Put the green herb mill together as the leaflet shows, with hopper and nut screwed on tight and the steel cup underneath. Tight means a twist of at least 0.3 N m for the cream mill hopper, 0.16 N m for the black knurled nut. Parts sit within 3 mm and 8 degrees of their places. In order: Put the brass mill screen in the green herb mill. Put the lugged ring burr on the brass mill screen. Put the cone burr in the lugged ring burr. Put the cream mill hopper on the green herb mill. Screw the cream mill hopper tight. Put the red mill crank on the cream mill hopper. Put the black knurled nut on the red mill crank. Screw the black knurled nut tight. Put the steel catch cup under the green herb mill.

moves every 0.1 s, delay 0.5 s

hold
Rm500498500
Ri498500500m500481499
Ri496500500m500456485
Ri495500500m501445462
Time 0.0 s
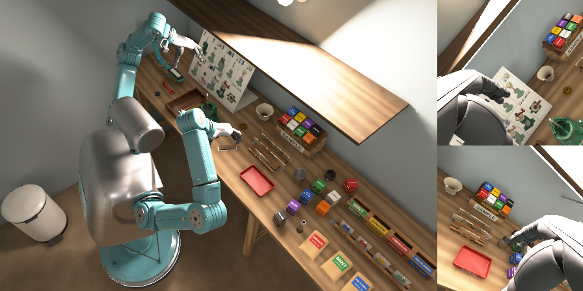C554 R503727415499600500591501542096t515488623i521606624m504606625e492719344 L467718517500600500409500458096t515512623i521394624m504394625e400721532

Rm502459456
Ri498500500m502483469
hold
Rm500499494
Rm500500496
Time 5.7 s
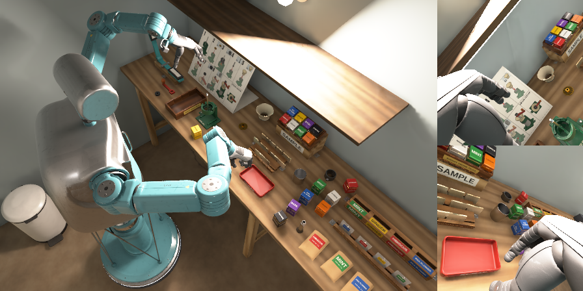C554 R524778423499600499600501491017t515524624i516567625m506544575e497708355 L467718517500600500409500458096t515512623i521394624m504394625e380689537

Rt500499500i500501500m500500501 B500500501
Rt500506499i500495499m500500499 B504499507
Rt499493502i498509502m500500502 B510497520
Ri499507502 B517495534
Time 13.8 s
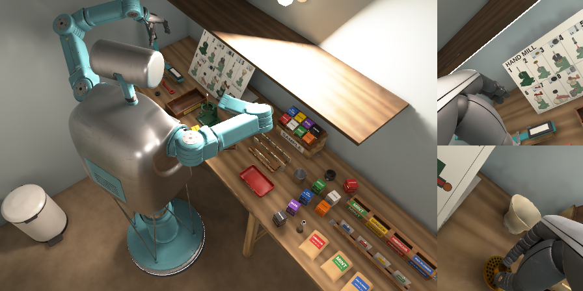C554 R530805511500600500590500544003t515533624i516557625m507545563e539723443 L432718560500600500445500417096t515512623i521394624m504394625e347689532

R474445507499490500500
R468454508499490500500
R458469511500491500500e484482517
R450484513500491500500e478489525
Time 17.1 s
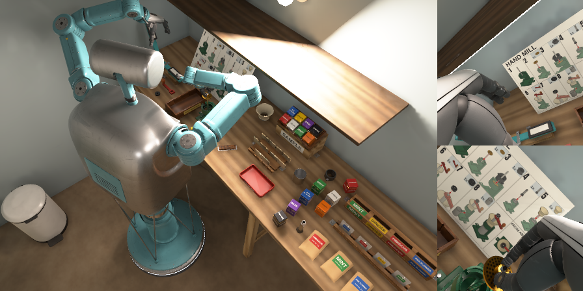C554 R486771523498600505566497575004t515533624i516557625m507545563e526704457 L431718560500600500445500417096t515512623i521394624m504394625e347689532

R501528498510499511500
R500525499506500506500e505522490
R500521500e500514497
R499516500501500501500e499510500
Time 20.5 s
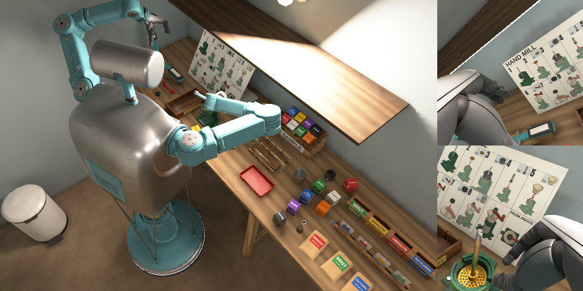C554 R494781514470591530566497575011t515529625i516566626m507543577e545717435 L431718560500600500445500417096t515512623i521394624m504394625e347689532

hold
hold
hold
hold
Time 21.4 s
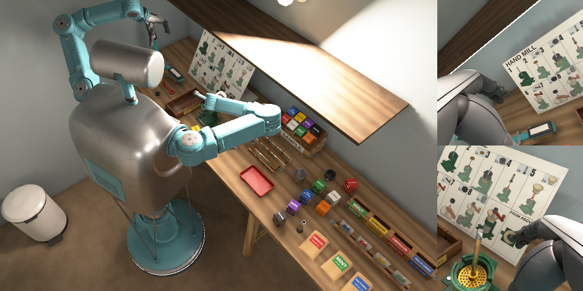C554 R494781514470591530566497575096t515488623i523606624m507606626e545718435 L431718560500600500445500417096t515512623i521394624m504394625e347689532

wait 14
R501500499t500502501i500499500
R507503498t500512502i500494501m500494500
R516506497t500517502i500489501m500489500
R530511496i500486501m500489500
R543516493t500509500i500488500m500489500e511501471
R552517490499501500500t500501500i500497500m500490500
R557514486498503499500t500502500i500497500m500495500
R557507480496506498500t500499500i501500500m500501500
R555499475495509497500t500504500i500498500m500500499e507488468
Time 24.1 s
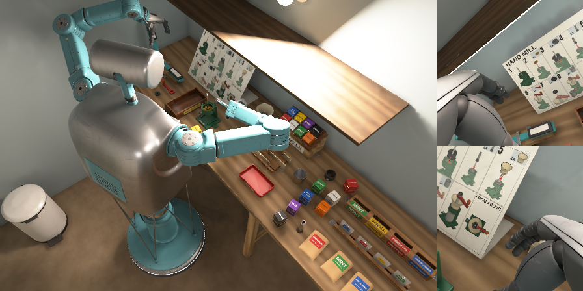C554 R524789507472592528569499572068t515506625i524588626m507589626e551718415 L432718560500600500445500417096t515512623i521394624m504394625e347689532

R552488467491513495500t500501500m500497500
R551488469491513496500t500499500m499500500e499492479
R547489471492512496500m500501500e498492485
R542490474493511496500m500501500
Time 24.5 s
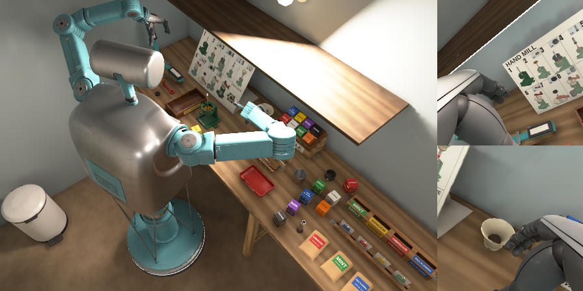C554 R547786494482596522581502558066t515506625i524587626m507587625e553712403 L431718560500600500445500417096t515512623i521394624m504394625e347689532

R538491476494510496500
R536494477494509497500
R535494479494508497500
R534495479495507497500
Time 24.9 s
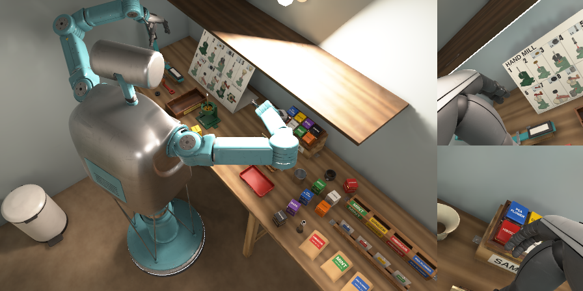C554 R569781480491599513591503542064t515507625i524586626m506586625e552709393 L432718560500600500445500417096t515512623i521394624m504394625e347689532

R533498478496506498500
R532502477497505498500
R530507478498503499500
R528510478498502499500
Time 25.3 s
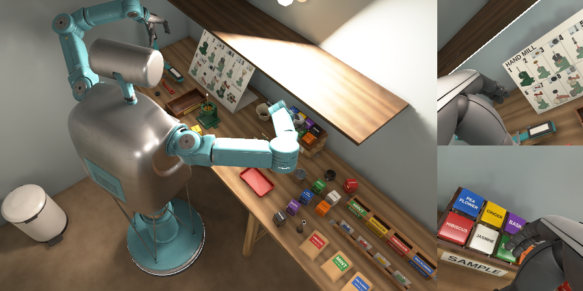C554 R585778470497600505596502529064t515507625i524586626m506586625e552708390 L432719560500600500445500417096t515512623i521394624m504394625e347688532

R527511478
R527512478
R533516472
R540521466
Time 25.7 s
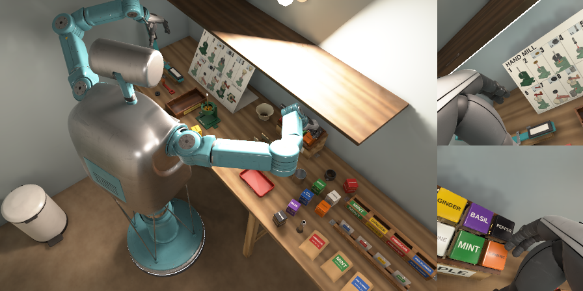C554 R598778460499600501598501522064t515507625i524586626m506586625e551710387 L431718560500600500445500417096t515512623i521394624m504394625e347688532

R542524465
R537524469
R527525477
R517524486
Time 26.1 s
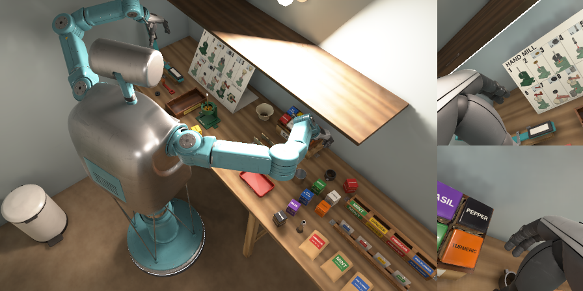C554 R611784450499600499598501521064t515507625i524586626m506586625e551712385 L431718560500600500445500417096t515512623i521394624m504394625e347688532

R508519493
R502512498
R500506500
hold
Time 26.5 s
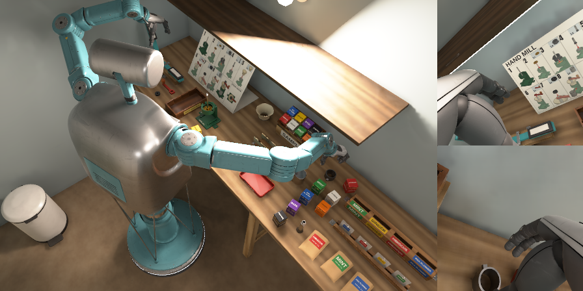C554 R626794437499600500598501521064t515507625i524586626m506586625e551717388 L432718560500600500445500417096t515512623i521394624m504394625e347688532

hold
hold
R500503500
R500508500
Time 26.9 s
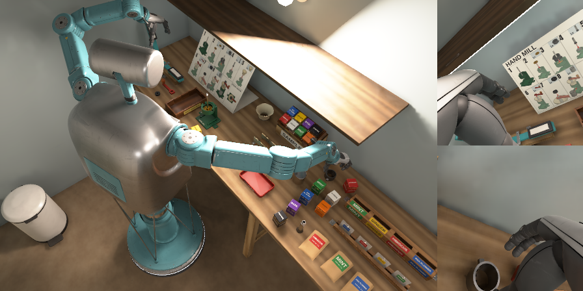C554 R628800435500600500598500521064t515507625i524586626m506586625e552720391 L431718560500600500445500417096t515512623i521394624m504394625e347688532

R500515501500501500500
R500519501
R500520500
R500518500
R500513500
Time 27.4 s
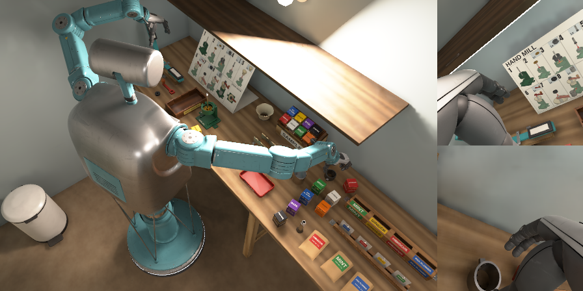C554 R628802435500600500598500521064t515507625i524586626m506586625e552721391 L431718560500600500445500417096t515512623i521394624m504394625e347688532

R500507500
R500502500
hold
hold
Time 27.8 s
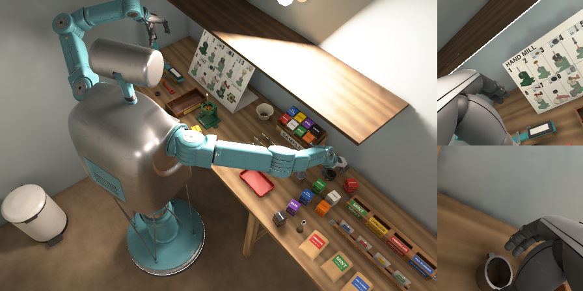C554 R628810435500600500598500520064t515507625i524586626m506586625e551725396 L432718560500600500445500417096t515512623i521394624m504394625e347688532

Rt500503500i500496500m500495500
hold
Rm500495500
Rt500503500i500496500m500495500
Ri500496500m500495500
Rt500503500i500496500m500495500
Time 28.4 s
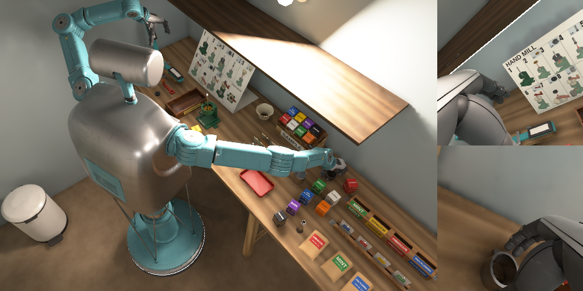C554 R628811435500600500598500520064t515507625i524586626m506586625e551726396 L431718560500600500445500417096t515512623i521394624m504394625e347688532

Rt500504500i500495500m500495500
Ri500495500m500495500
Rt500504500i500494500m501500500
Rt500505500i500494500m500501500
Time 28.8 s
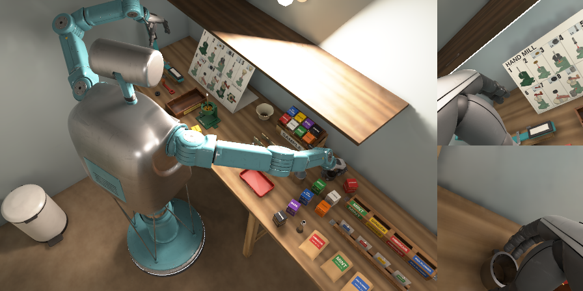C554 R628811435500600500598500520055t515511625i524581626m506579625e551726396 L431718560500600500445500417096t515512623i521394624m504394625e347688532

Rt500500499i500494500
Rt500504499i500497499m500497499
Rt501510498i499495498m500494498
Rt501517497i499494498m500492498
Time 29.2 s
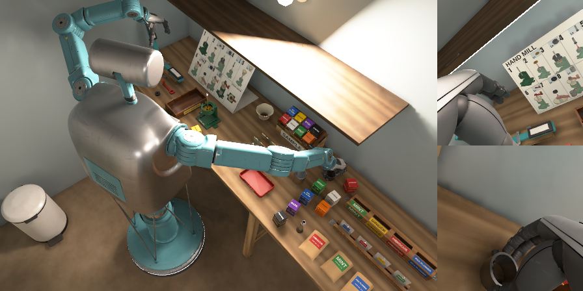C554 R628811435500600500598500520045t516515625i524575626m506574625e551726396 L432718560500600500445500417096t515512623i521394624m504394625e347688532

R500498500t501517498i499493499
R500495500i499491499m500493499
R499488501m500492498
R496479503t501513498i499492498m500493498
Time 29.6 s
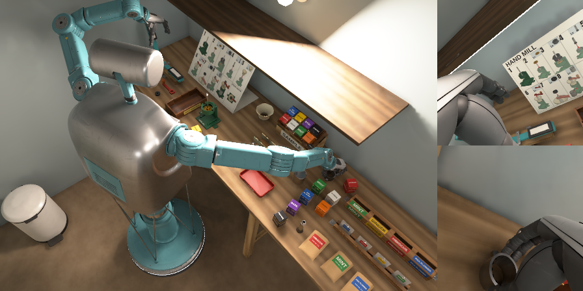C554 R628811435500600500598500520043t515515624i524572626m506574625e551726396 L432718560500600500445500417096t515512623i521394624m504394625e347688532

R490470507t501511499i500494499m500495499
R480466514t501513498i499493499m499494499
R470465521t501515497i499492498m499493498
R461465526t501517497e498484482
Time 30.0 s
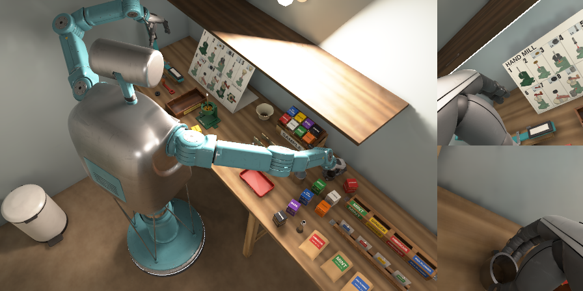C554 R628810435500600500598500520041t516517624i524572626m507573625e551725395 L432718560500600500445500417096t515512623i521394624m504394625e347688532

R461469526t501516497m500492498e498486488
R468477521
R475483517
R478485515
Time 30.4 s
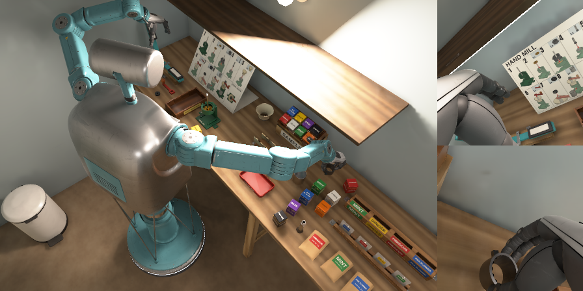C554 R622798440500600500598500520041t516516625i524572626m506573625e551717386 L432718560500600500445500417096t515512623i521394624m504394625e347688532

R478485515
R477485515
R477486516501499501500
R477487517
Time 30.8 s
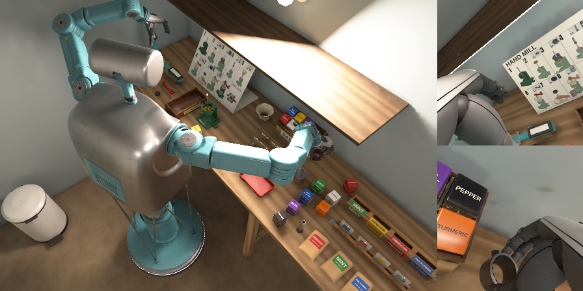C554 R607786449501600500598500520041t516517624i524572625m506572625e551713383 L431718560500600500445500417096t515512623i521394624m504394625e347688532

R473488519500498500500
R467489520499498500500e502493510
R462491523500497500500e502493513
R460492524500496500500e503494517
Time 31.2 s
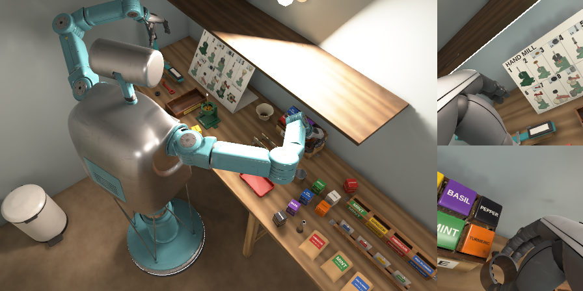C554 R598780455500600500598500520040t516517624i524572625m506573625e551712383 L432718560500600500445500417096t515512623i521394624m504394625e347688532

R458495525500495501500
R457496526500495501500
R454495528500495500500
R449496529500494500500
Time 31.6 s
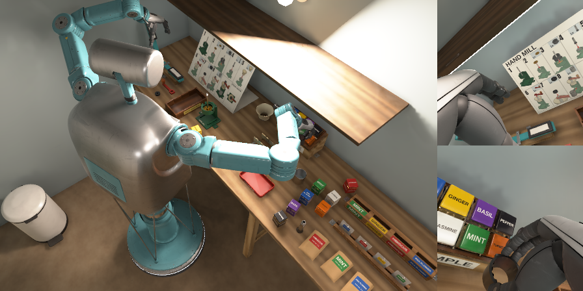C554 R585775464500600500597500523040t516517624i524571625m506573626e551710387 L432718560500600500445500417096t515512623i521394624m504394625e347687532

R446495531500493501500e498492540
R446494532500491501500e496492541
R446492532500486500500e494492539
R447490531500481500500t499515498m500491497e492493536
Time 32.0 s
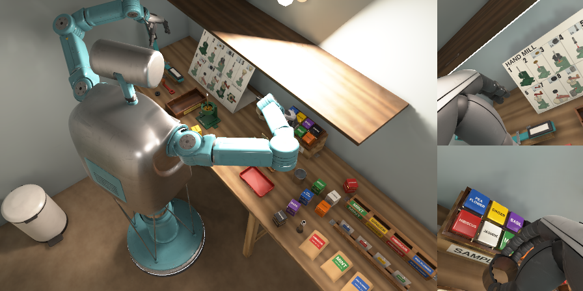C554 R567773475500600500596500529040t516517624i524571625m506573626e552708397 L432718560500600500445500417096t515512623i521394624m504394625e347688532

R447487531500476500500e493491529
R447485530500472500500e492491526
R447484530500469500500e490491526
R447483531500468500500t501516497e488490527
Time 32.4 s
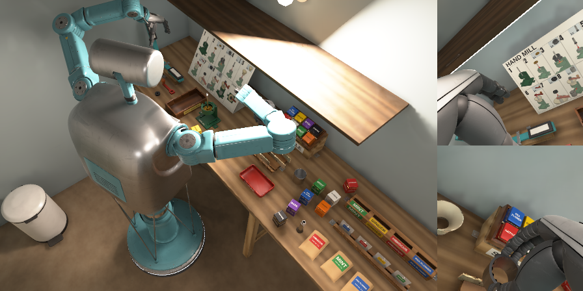C554 R545771488500600500591500541040t516517624i524571625m506573626e551706414 L432718560500600500445500417096t515512623i521394624m504394625e347688532

R448484530500469501500e487490526
R448483531501469501500
R450487529501471500500
R455492526500473500500
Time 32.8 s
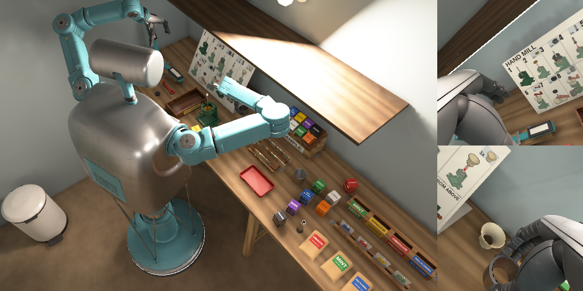C554 R522766501501600500570500571040t515517625i524571625m506572625e547702427 L432718560500600500445500417096t515512623i521394624m504394625e347688532

R465501521500479501500
R476513514501486501500e491507515
R487527507501492500500e495512510
R495536503
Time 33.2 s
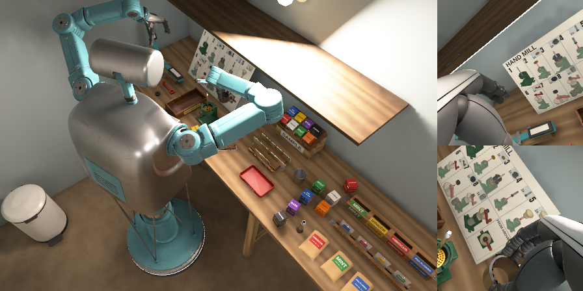C554 R499759514500600500531500595040t515517624i524571625m506573625e541699439 L432718560500600500445500417096t515512623i521394624m504394625e347688532

R500540501
R501539500
R500532500
R499521500
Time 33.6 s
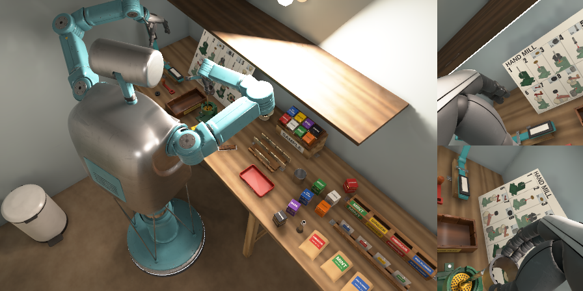C554 R486762522500600500504500600040t515517624i524571625m506573625e536702446 L431718560500600500445500417096t515512623i521394624m504394625e347688532

R500511499t502516497
R501504499
hold
hold
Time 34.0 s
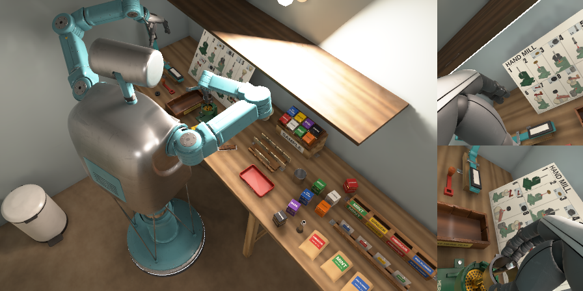C554 R485778522500600500503500600040t515517624i524571625m506573625e536712448 L432718560500600500445500417096t515512623i521394624m504394625e347688532

hold
R500501501499491506500
R500502501498483512500e509497489
R501503501497479515500
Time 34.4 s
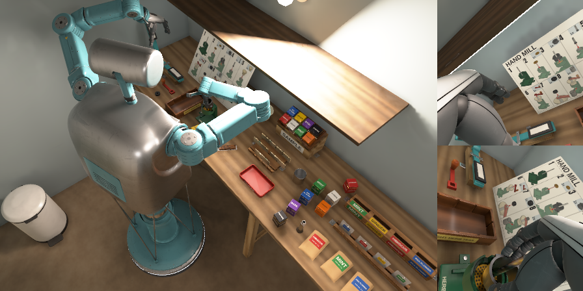C554 R485783522500600501503499600040t515517624i524571625m506572625e536714448 L432718560500600500445500417096t515512623i521394624m504394625e347688532

R501501502498480514500
R501499503500488509500
hold
hold
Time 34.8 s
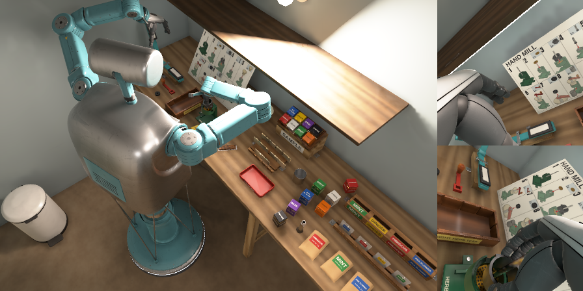C554 R485783522492600498491501600040t515517624i524571625m506572625e537714446 L431718560500600500445500417096t515512623i521394624m504394625e347688532

hold
R500501500500499500500
R500503500500496501500
R500504500500496501500
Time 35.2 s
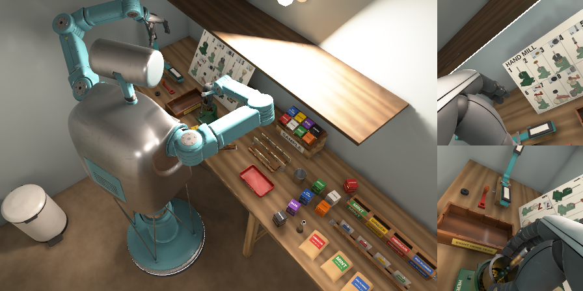C554 R485784523479598494472500596040t515517624i524571625m506572625e539714444 L432718560500600500445500417096t515512623i521394624m504394625e347688532

R500505500500498500500
R500505500
R500505499i499494499m500491496
R500505499
R500505500
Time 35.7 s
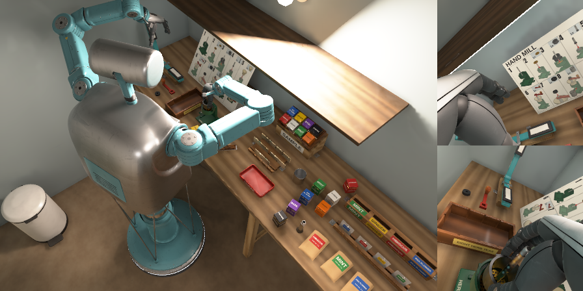C554 R485785523479597494469499595040t515517624i524571625m506572625e539716444 L431718560500600500445500417096t515512623i521394624m504394625e347688532

R500499500
hold
hold
hold
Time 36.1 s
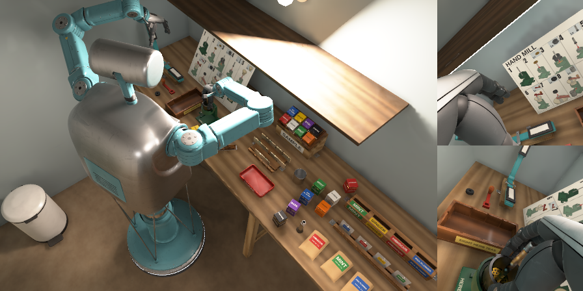C554 R485787523479598494468499595040t515517624i524571625m506572625e539717444 L431718560500600500445500417096t515512623i521394624m504394625e347688532

hold
hold
hold
R500499501499499500500
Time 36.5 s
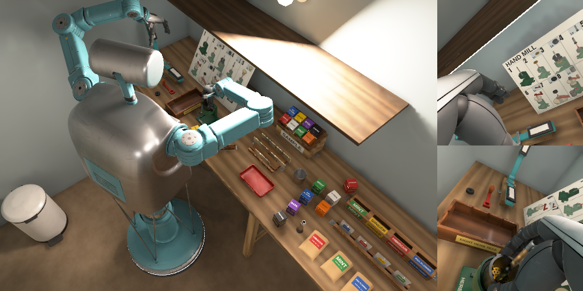C554 R485787523479598493469500595040t516517624i524571625m506572624e539717444 L432718560500600500445500417096t515512623i521394624m504394625e347688532

R500498501498499501500
R500499501498500501500
R501501501
R500503500
R500504500
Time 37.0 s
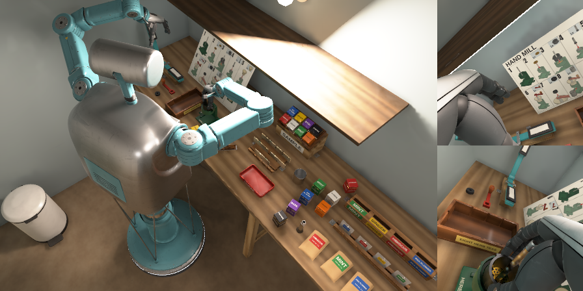C554 R485787523479598493468500595040t516517624i524571625m506572624e538717444 L432718560500600500445500417096t515512623i521394624m504394625e347688532

R500499500
R500499500
hold
hold
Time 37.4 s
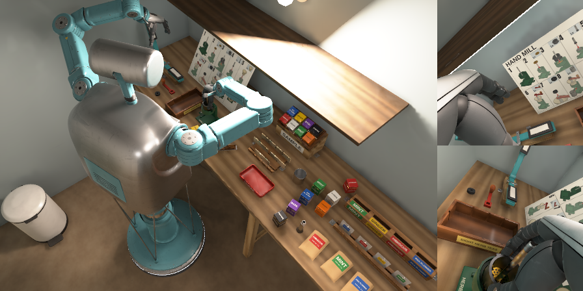C554 R485787523478597491468501595040t516517624i524571625m506572624e538718445 L431718560500600500445500417096t515512623i521394624m504394625e347688532

hold
hold
hold
R500499499
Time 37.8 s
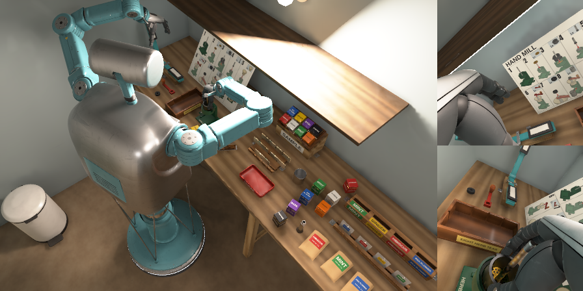C554 R485787523478597491468501595040t516517624i524571625m506572624e538718445 L432718560500600500445500417096t515512623i521394624m504394625e347688532

R500498499499499499500
hold
R499501501t499516497
R499503500
R500505500
R500507500
R500499500
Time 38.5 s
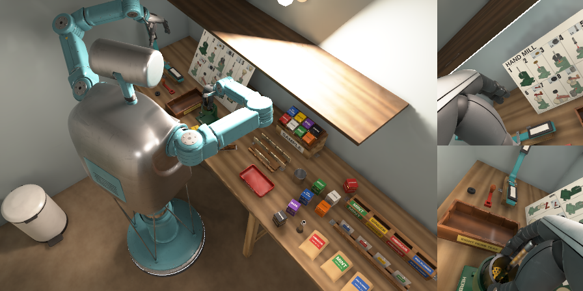C554 R485787523479597490467503594040t516517624i524571625m506572624e538718445 L432718560500600500445500417096t515512623i521394624m504394625e347688532

hold
hold
hold
hold
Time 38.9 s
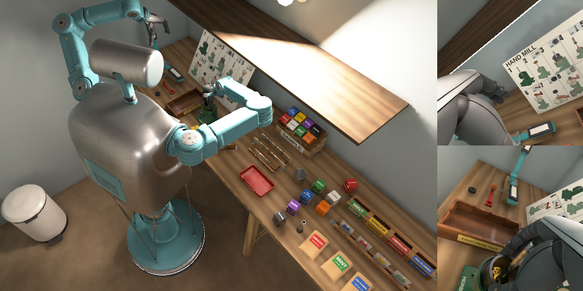C554 R484787523479597491467502594040t515516624i524571625m506572624e538718445 L431718560500600500445500417096t515512623i521394624m504394625e347688532

hold
hold
R500498500500499499500
Rt502517497
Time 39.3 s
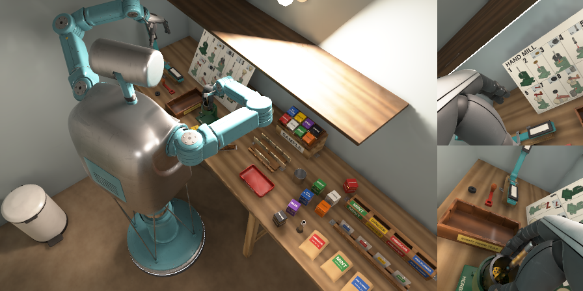C554 R485787523479597490467503594040t515516624i523570625m506572624e538718445 L432718560500600500445500417096t515512623i521394624m504394625e347688532

R500500500
R500502500
R500504500
R500505500
R500499500
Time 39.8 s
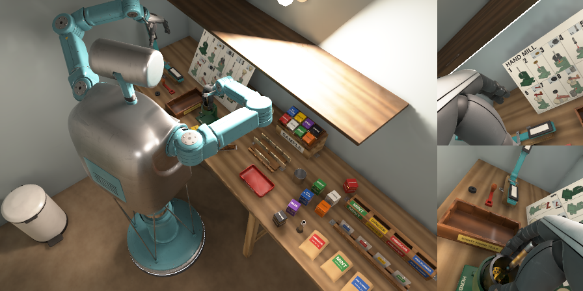C554 R485787523480597490467503594040t515516624i523570625m506572624e538718445 L432718560500600500445500417096t515512623i521394624m504394625e347688532

hold
hold
hold
hold
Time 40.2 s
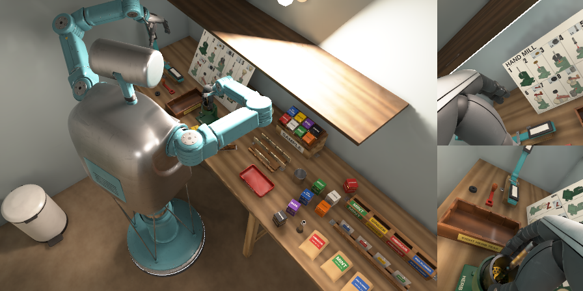C554 R485787523480597490467503594040t516517624i523571625m506572624e537718446 L431718560500600500445500417096t515512623i521394624m504394625e347688532

hold
R500500499501500499500
R500498499501500498500
R500498499501501498500
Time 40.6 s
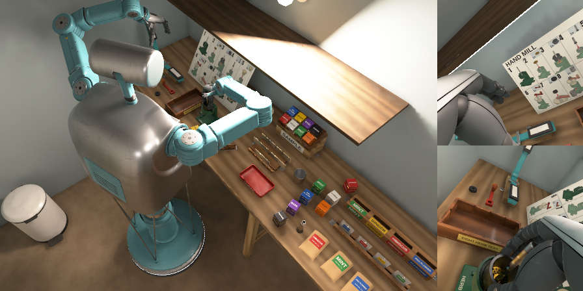C554 R485787523480597490466503594040t516517624i523571625m506572624e538718446 L431718560500600500445500417096t515512623i521394624m504394625e347688532

R499499500
R500502501500500499500
R500504501
R500505500
R500499500
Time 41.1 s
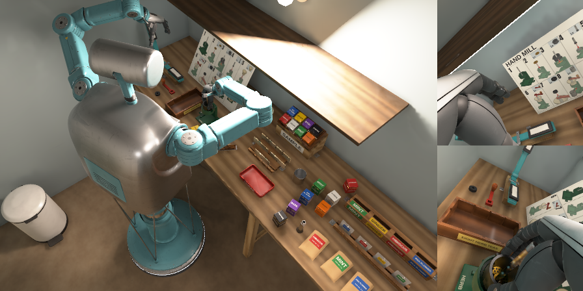C554 R485787523482598491467503594040t516517624i523571625m506572624e538717445 L431718560500600500445500417096t515512623i521394624m504394625e347688532

Rt500516497m500492498
hold
hold
hold
